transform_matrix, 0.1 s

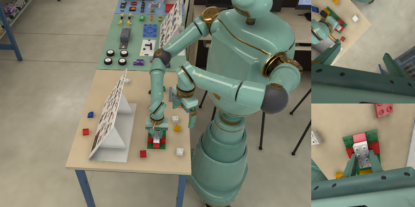R 467 -38 51, 0 -1 -100, 86 -51 0, 31. L 451 149 375, 0 0 -100, 0 100 0, 110. Base. Camera 922 790 1213, -34 -63 -70, -88 47 0
right matrix: 0.514 0.858 0.000 0.467 0.858 -0.514 -0.008 -0.038 -0.006 0.004 -1.000 0.051; gripper: 0.031
left matrix: -1.000 -0.001 0.004 0.451 -0.001 1.000 0.003 0.149 -0.004 0.003 -1.000 0.375; gripper: 0.110
base: 0.000 0.000 0.000

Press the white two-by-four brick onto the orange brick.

right matrix: 0.514 0.858 -0.001 0.467 0.858 -0.514 -0.005 -0.038 -0.005 0.002 -1.000 0.046; gripper: 0.019
